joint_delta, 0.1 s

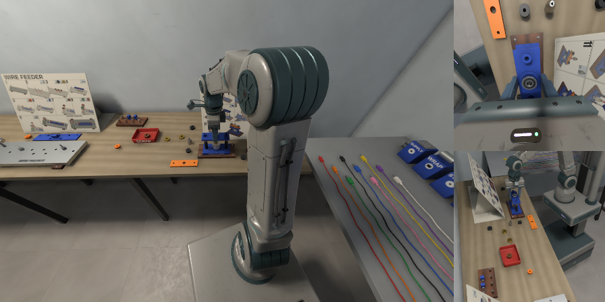R joints 11 12 13 106 -3 63 -69, 501 -1 110, 0 0 -100, 95 -31 0, 47. Torso joints 344. Camera -1 123 556, 64 -23 -73, -33 -94 0

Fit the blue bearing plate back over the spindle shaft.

R500503500505499492501490
